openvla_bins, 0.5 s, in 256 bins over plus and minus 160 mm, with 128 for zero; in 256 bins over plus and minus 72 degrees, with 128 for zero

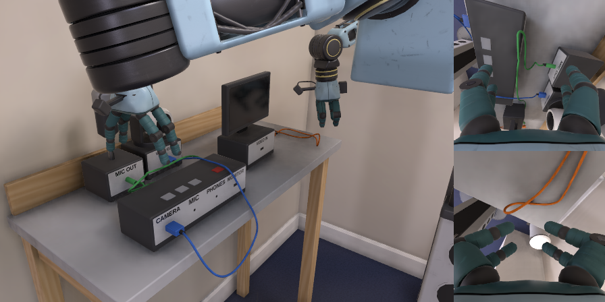R 292 -75 1058, 13 92 38, 14 -40 91, 39, tips 19 -27 112, 19 28 112, -19 27 112, -19 -27 112. L -163 -8 705, 4 87 48, -89 -19 41, 112, tips 18 65 131, 19 -65 131, -19 -65 131, -19 65 131. Base. Camera 417, 0 -92 -40

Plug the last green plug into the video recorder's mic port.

91 120 144 126 111 124 56 128 136 125 128 121 126 128 121 126 128 135 126 161 142 131 130 132 142 255 128 128 128 128 128 128 128 128 128 128 128 128 128 128 128
